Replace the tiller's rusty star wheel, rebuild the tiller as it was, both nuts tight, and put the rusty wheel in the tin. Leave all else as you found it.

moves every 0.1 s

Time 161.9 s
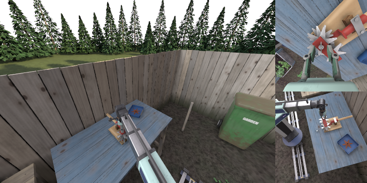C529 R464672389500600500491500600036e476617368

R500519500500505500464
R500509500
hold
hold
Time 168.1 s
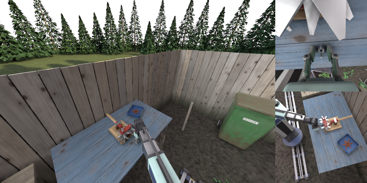C529 R500705384500600500572500569033e507645360

hold
hold
hold
R500497500
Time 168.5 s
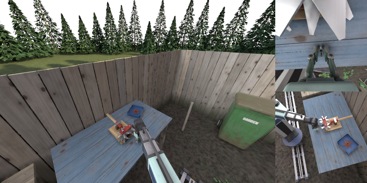C529 R500705383500600499572500569017e507645360

R500480500
R500461500
R500445500
R500438500
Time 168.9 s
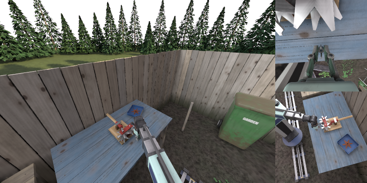C529 R500693384500600500572500569017e507637360

R498436502
R494437506
R484447516
R472459528
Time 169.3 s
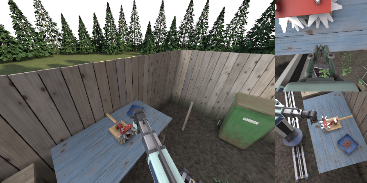C529 R498675386500600500572500569017e506621362

R462474538
R457485543
R456496544
R458503542
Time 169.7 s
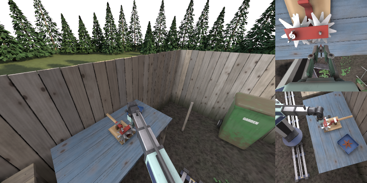C529 R485670399500600499572500569017e495615374

R469505530
R482504518
hold
hold
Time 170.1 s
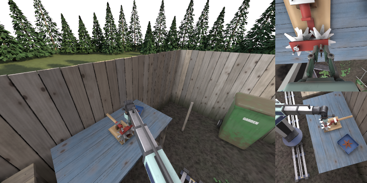C529 R479671405500600499572500569017e488616382

hold
hold
R501502500
R501504500
R501509500
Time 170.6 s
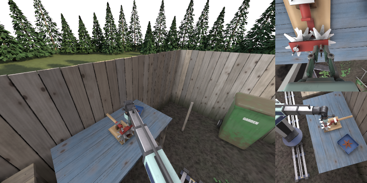C529 R479672405500600499572500569017e488617382

R500511499
R500510499
hold
hold
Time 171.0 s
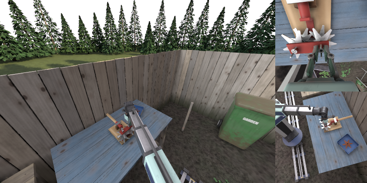C529 R479675405500600500572500569017e488619382

hold
R500501500500501500519
hold
hold
R500501500500500500500
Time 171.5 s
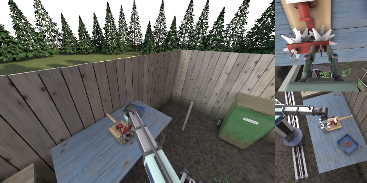C529 R479675405500600500573500569036e488620382

hold
hold
R500496500
R500480500
R499465500
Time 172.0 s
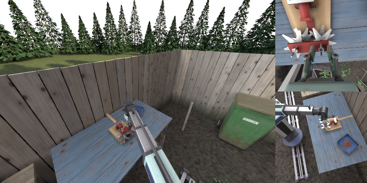C529 R479672405500600500573500569036e488619382

R494467498
R488480497500500500464
R483494495
R482501495
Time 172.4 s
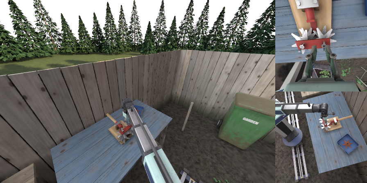C529 R476666404500600500573500569016e486612381

R486503496
R492504498
R496511499
R499519501
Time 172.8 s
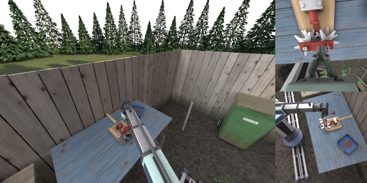C529 R473668403500600500573500569000e483613381

R500518506500499500500
R501512513500498500500
R506506523500496500500
R512502528500495500500
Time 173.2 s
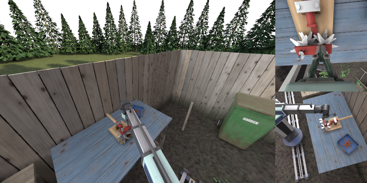C529 R473671407500600499571500570000e483617384

R523501523500494500500
R533501514500494500500
R537500495500494500500
R532500479500493500500
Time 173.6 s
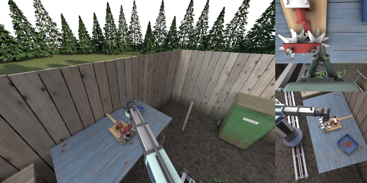C529 R482672411500600499566501575000e490617388

R520500467500493500500
R505500461500493500500
R486500465500494500500
R473500473500494499500
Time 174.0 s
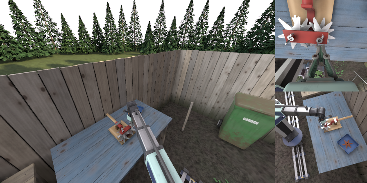C529 R484672400500600500561500579000e494617378

R464500488500494500500
R462501504500494500500
R469501521500494500500
R479501533500493500500
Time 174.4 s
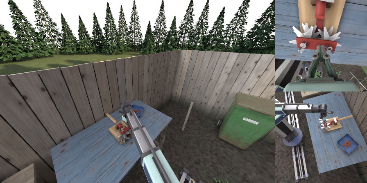C529 R473672401500600500556500583000e484617377

R496500538500493500500
R513500537500494500500
R527500526500494500500
R536500513500494500500
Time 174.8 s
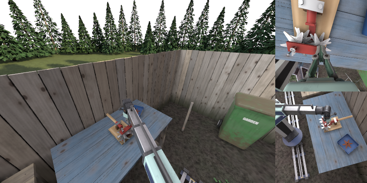C529 R477672411500600500550500587000e485617388

R537500494500493500500
R533500479500493500500
R520500467500494500500
R504500462500494500500
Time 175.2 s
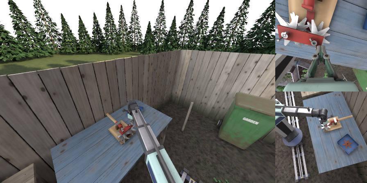C529 R486672406500600500544500590000e494617384

R486500465500494500500
R473501472500493500500
R464501488500493500500
R462501505500494500500
